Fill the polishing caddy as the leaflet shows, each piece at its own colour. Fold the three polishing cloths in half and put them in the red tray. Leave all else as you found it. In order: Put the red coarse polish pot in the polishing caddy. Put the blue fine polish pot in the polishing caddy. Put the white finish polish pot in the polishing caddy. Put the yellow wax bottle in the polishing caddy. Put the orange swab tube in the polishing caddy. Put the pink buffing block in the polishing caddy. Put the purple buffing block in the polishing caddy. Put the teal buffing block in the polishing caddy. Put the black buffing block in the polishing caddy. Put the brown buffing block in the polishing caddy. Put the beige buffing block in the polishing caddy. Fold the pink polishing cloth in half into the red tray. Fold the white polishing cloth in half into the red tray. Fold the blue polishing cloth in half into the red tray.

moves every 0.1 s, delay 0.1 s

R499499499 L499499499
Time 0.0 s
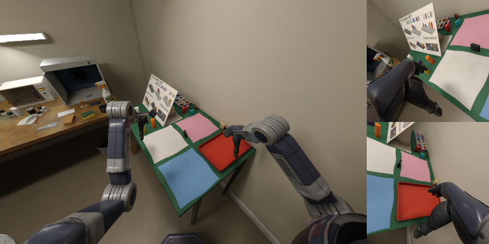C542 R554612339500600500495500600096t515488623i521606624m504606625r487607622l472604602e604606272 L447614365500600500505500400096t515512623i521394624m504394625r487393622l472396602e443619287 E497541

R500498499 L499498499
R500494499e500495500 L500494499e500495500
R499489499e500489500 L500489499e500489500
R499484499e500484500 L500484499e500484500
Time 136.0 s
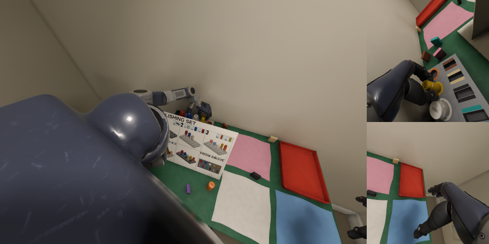C552 R620607250500600500579500562096t515488623i521606624m504606625r487607622l472604602e596601171 L535666389504600509403502524019t514472624i524439626m506438625r490457556l478458551e454588346 E552552

L499503499
L499503499
L500503499
L500503499
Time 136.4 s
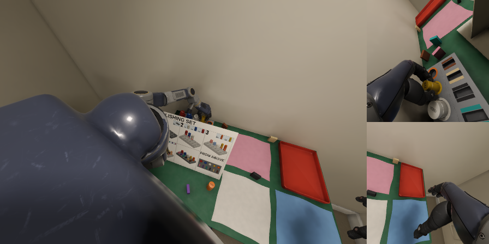C552 R620606250500600500579500562096t515488623i521606624m504606625r487607622l472604602e596601171 L534667389504600509403502524019t514472624i524439626m506438625r490457556l478458551e455589345 E552552

L500502499t503486497
Lt503485496i498510496
L500499499t503483496i498511496m500506498
hold
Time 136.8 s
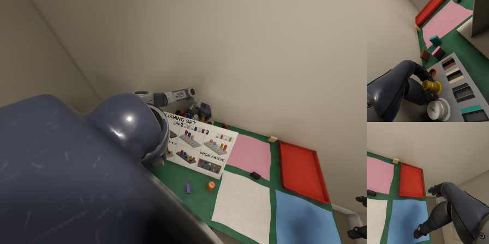C552 R620607250500600500579500562096t515488623i521606624m504606625r487607622l472604602e596601171 L535668389504599509403502524019t514472624i524439626m506439625r490457556l478458551e455589346 E552552

hold
hold
L499500499
hold
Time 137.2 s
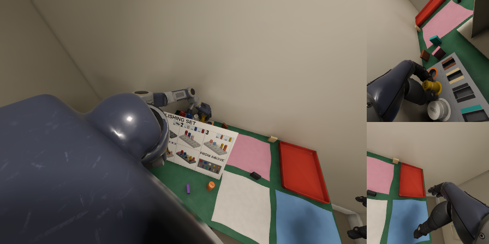C552 R620607250500600500579500562096t515488623i521606624m504606625r487607622l472604602e596601171 L535668389504599509403502524019t514472625i524439626m506439625r490457556l478458551e455589345 E552552

Lt501490498i499507498m500503499
Lt500498500i500501500m500501500
Lt500501500i500499500m500499500
Lt500502500i500497500m500497500
Lt500503500i500496500m500496500
Lt500504500i500493500m500495500r500501501l500501501
Lt501502500i499495500m500496500r500501502
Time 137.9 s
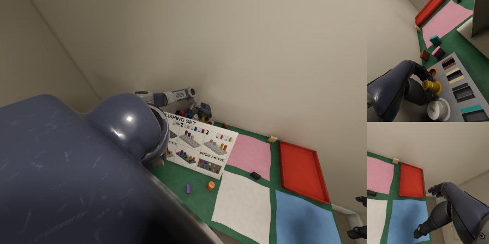C552 R620607250500600500579500562096t515488623i521606624m504606625r487607622l472604602e596601171 L535668389504600509403502524024t514475625i524436626m506436625r490457556l478458551e455589345 E552552

Lt501499499r500502506l501502505
Li500500499r500501504l501501504
Lm501499500r500502506l500500504
Lr500501505l500501504
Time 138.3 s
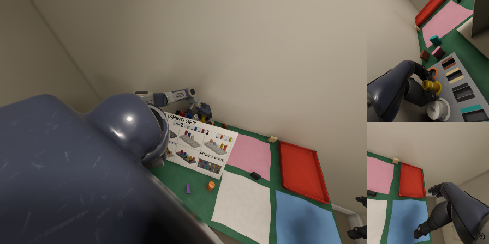C552 R620606250500600500579500562096t515488623i521606624m504606625r487607622l472604602e596601171 L535668389504600509403502524029t515475624i524431625m506432625r490459561l479460555e455589345 E552552

L500499499l500501504
L501499499l501501503
Lr500500501
hold
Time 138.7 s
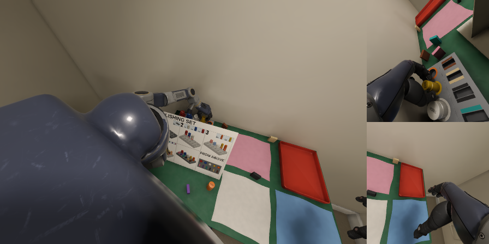C552 R620606250500600500579500562096t515488623i521606624m504606625r487607622l472604602e596601171 L535668389504600509403502524029t515475624i524432625m507431625r490460565l478461559e455589345 E552552

hold
L499489498
L499479498
L499474499
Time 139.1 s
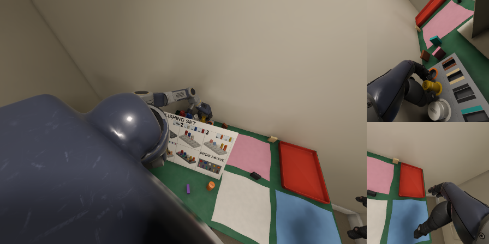C552 R620607250500600500579500562096t515488623i521606624m504606625r487607622l472604602e596601170 L535665389504600509403502524029t515475624i524432625m507431625r490460566l479461560e453587346 E552552

L499473499501501500500t500502500i500498500m500498500
L501470496501503500500e494484504
L502467493501504500500t500504500i500496500m500496500e494480505
L502464489501505500500e492478504
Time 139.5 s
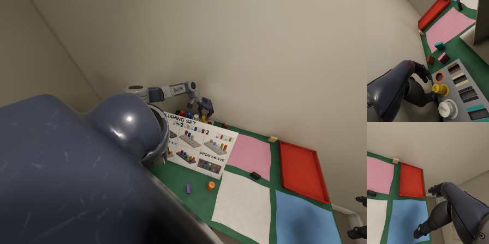C552 R620606250500600500579500562096t515488623i521606624m504606625r487607622l472604602e596601171 L535654388504599510403502526032t515476624i524430625m507430625r490460566l479461560e451583347 E552552

L503461484502506500500t500505500i500495500m500496500e491477503
L505460480502506500500m500496500e492478502
L506460478501506500500t500504500i500497500e494477502
L506461477501504500500e494478501
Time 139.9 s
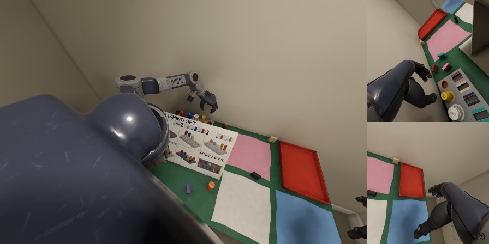C552 R620607250500600500579500562096t515488623i521606624m504606625r487607622l472604602e596602171 L537636381505599513406500535042t515481624i524425625m507425625r490460566l479461560e446570348 E552552

L507463477e494479500
L507466475e495477500
L507469474
L507472474
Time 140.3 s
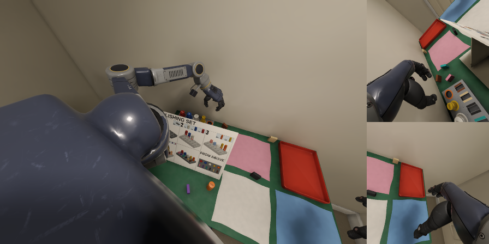C552 R620606250500600500579500562096t515488623i521606624m504606625r487607622l472604602e596601171 L540622372505599514407500537044t515483624i524424625m507424625r490460566l479461560e444562348 E552552

L508475475
L507478476e501484500
L506481477e502484500
L505484479e502486500
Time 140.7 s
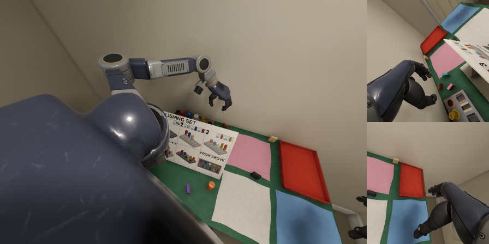C552 R620606250500600500579500562096t515488623i521606624m504606625r487607622l472604602e596601171 L543610362505599513407500537044t515483624i524424625m507424625r490460566l479461560e443554348 E552552

L505486482e502489500
L503491489
hold
hold
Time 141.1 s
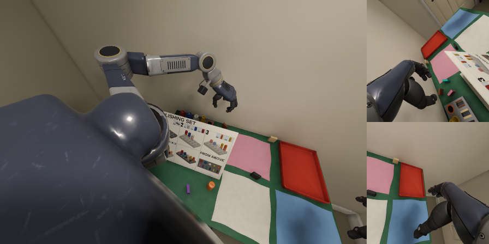C552 R620606250500600500579500562096t515488623i521606624m504606625r487607622l472604602e596601171 L545605355505599513407500537044t515483624i524424625m507424625r490460566l479461560e443549348 E552552

L499500499
hold
B495496500
B487489500
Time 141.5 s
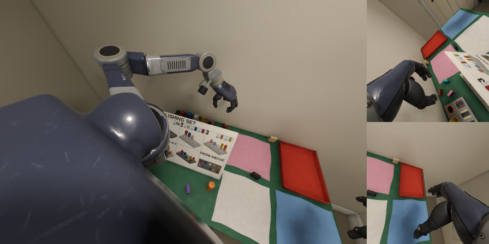C552 R620606250500600500579500562096t515488623i521606624m504606625r487607622l472604602e596601171 L545605354505599513407500537044t515483624i524424625m507424625r490460566l479461560e443549347 E552552

B479481501
B471473501
B463467500
B458463500
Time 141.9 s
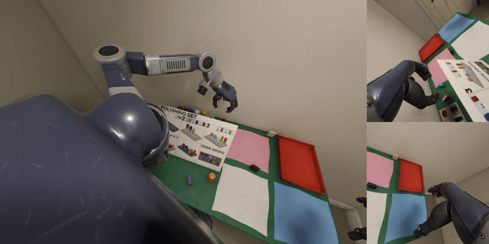C553 R619606249500600500579500562096t515488623i521606624m504606625r487607622l472604602e596601172 L545605353506599513407500537044t515483624i524424625m507424625r490460566l479461560e443549348 E552552

B455459501
B453457501
B452457501
B453459501
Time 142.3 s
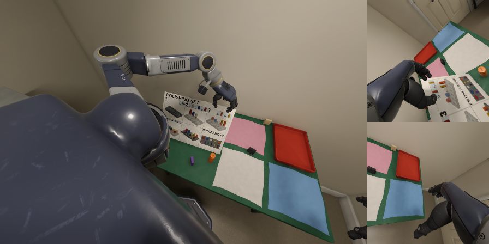C552 R620606250500600500579500562096t515488623i521606624m504606625r487607622l472604602e596601174 L545605354506599513407500537044t515483624i524424625m507424625r490460566l479461560e444549351 E552552

B457461501
B462465501
B467471501
B474478500
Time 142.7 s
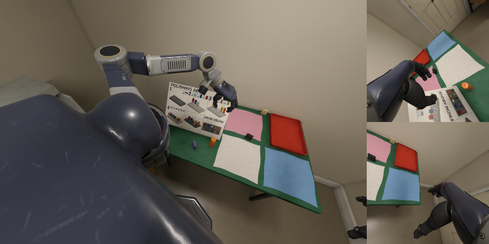C552 R620606251500600500579500562096t515488623i521606624m504606625r487607622l472604602e597601174 L546605355505599513407500537044t515483624i524424625m507424625r490460566l479461560e444549351 E552552

B483485500
B492493500
hold
hold
